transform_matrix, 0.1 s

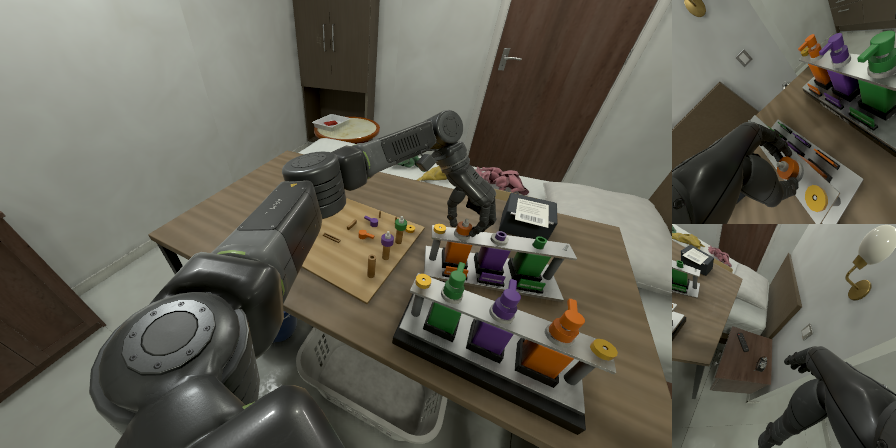R 366 -335 1190, 0 0 -100, 100 0 0, 96, tips 15 -12 123, 21 106 124, 4 106 125, -13 107 122, -28 104 102. L 589 311 982, 0 -1 -100, -28 96 -1, 30, tips 15 -24 124, 24 -69 126, 6 -69 126, -10 -40 59, -21 -40 53. Base. Head 54 37. Camera 63 70 1397, 44 65 -62, 81 -59 -3
right matrix: 0.000 1.000 -0.003 0.366 1.000 0.000 0.002 -0.335 0.002 -0.003 -1.000 1.190; gripper: 0.096; thumb: 0.015 -0.012 0.123; index: 0.021 0.106 0.124; middle: 0.004 0.106 0.125; ring: -0.013 0.107 0.122; little: -0.028 0.104 0.102
left matrix: -0.961 -0.276 -0.004 0.589 -0.275 0.961 -0.008 0.311 0.006 -0.006 -1.000 0.982; gripper: 0.030; thumb: 0.015 -0.024 0.124; index: 0.024 -0.069 0.126; middle: 0.006 -0.069 0.126; ring: -0.010 -0.040 0.059; little: -0.021 -0.040 0.053
base: 0.000 0.000 0.000
head: 0.942 0.647

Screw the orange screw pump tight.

right matrix: 0.000 1.000 -0.004 0.365 1.000 0.000 0.004 -0.335 0.004 -0.004 -1.000 1.191
left matrix: -0.962 -0.272 -0.004 0.589 -0.272 0.962 -0.006 0.310 0.005 -0.005 -1.000 0.983; gripper: 0.034; thumb: 0.015 -0.022 0.124; index: 0.024 -0.071 0.126; middle: 0.006 -0.071 0.126; ring: -0.010 -0.040 0.060
